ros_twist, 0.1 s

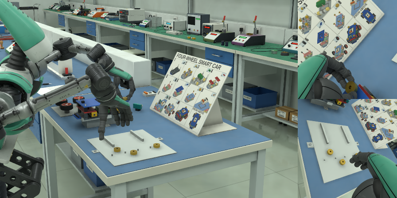R 431 -368 138, 0 0 -100, 50 87 0, 96, tips 15 -21 118, 21 114 119, 4 115 121, -12 116 117, -27 111 98. L 530 114 112, 4 0 -100, -100 4 -4, 14, tips 16 -33 124, 23 -63 126, 5 -60 124, -10 -43 56, -22 -42 51. Base. Camera 335 -1601 583, 17 95 -27, 98 -18 -1

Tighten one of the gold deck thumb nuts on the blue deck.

right_twist: {linear: {x: 0.000, y: 0.000, z: 0.000}, angular: {x: 0.00, y: 0.00, z: 0.00}}
right_gripper: {position: 0.096}
right_thumb: {thumb_x: 0.000, thumb_y: 0.000, thumb_z: 0.000}
right_index: {index_x: 0.000, index_y: 0.000, index_z: 0.000}
right_middle: {middle_x: 0.000, middle_y: 0.000, middle_z: 0.000}
right_ring: {ring_x: 0.000, ring_y: 0.000, ring_z: 0.000}
right_little: {little_x: 0.000, little_y: 0.000, little_z: 0.000}
left_twist: {linear: {x: -0.001, y: -0.003, z: -0.002}, angular: {x: 0.00, y: 0.01, z: -0.89}}
left_gripper: {position: 0.000}
left_thumb: {thumb_x: -0.003, thumb_y: -0.013, thumb_z: -0.011}
left_index: {index_x: -0.002, index_y: 0.019, index_z: -0.010}
left_middle: {middle_x: 0.003, middle_y: 0.011, middle_z: -0.001}
left_ring: {ring_x: 0.000, ring_y: 0.000, ring_z: 0.000}
left_little: {little_x: 0.000, little_y: 0.000, little_z: 0.000}
cmd_vel: {linear: {x: 0.000, y: 0.000}, angular: {z: 0.00}}
